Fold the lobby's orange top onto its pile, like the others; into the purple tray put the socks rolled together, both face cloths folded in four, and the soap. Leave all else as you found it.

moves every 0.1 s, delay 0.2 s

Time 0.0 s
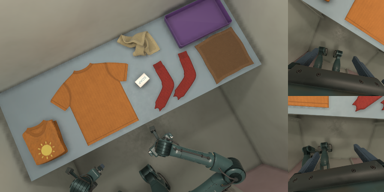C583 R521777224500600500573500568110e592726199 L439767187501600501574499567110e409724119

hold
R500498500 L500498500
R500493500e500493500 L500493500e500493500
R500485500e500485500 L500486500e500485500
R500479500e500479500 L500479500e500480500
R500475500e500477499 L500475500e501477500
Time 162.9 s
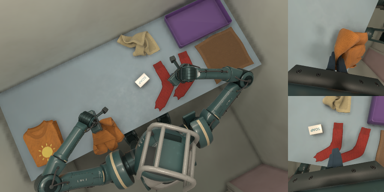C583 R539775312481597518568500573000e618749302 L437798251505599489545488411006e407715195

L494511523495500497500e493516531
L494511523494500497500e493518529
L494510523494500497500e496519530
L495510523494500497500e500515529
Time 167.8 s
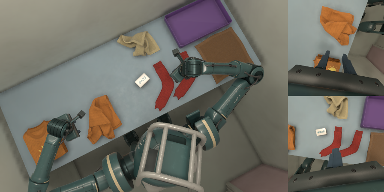C583 R539750311481597518568500573000e618725302 L419753244500600500545500411040e399709172

R500490500e502486499 L500490500e499487500
L500497500
hold
hold
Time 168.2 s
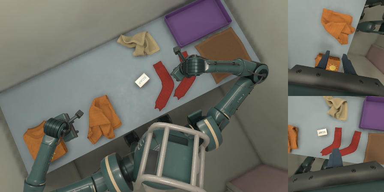C583 R539745311481597518568500573000e618719302 L419749244500600500545500411040e399703172

hold
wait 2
L501500501500500499500
L504501502502500497500
L508501504504500495500
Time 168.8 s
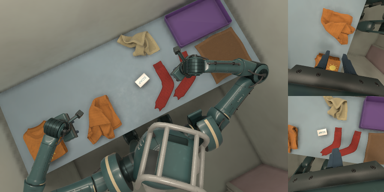C583 R539745312481597518568500573000e618719302 L419749244500600500545500411040e399703172

L511501506505500493500e500502495
L514501508506500490500e500502494
L517500510508500488500e500505493
L520499511510499486500e500508492
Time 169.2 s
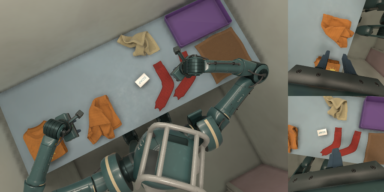C583 R539745312481597518568500573000e618719302 L423749246509599506545502411040e399705171

L522496514511499484500e499509491
L524493516513498482500e499511491
L526489518515497480500e499514490
L526484520516496478500e499515490
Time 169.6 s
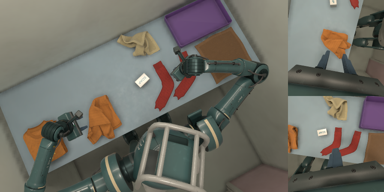C583 R539745312481597518568500573000e618719302 L432748252530593521547505412040e398708167

L525478523517495477500e499514491
L522472524518493476500e499516491
L519466524518491474500e498520492
L513462525519490472500e498521493
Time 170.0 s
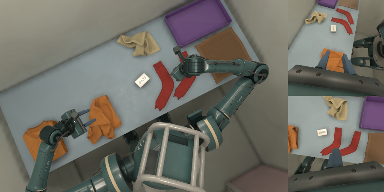C583 R539745312481597518568500573000e618719302 L443740261555571544555509417040e398714163

L506459525519488471500e498523494
L498457524517485470500e498524495
L490457523515484470500e498522499
L481460522513483469500e497524500
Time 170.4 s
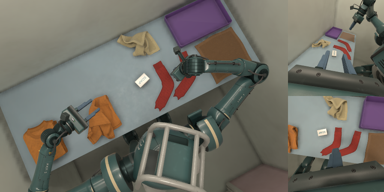C583 R539745312481597518568500573000e618719302 L447723271567528569571504429040e397723161

L473466521511481468500e496526504
L467473520508480468500e496526506
L463485520503480468500
L462496520499480468500
